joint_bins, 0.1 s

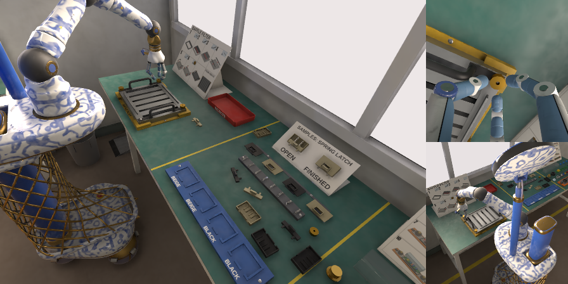R joints -45 53 -31 82 31 53 8, 556 236 66, 1 0 -100, 100 -4 1, 31, tips 0 -24 146, 21 12 147, -20 12 147. Torso joints 592. Base. Camera 148 -963 677, 42 63 -66, 85 -52 6

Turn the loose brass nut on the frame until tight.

134 125 139 129 118 124 91 56 128 128 128 128 128 128 128 128 128 128 128 128 128
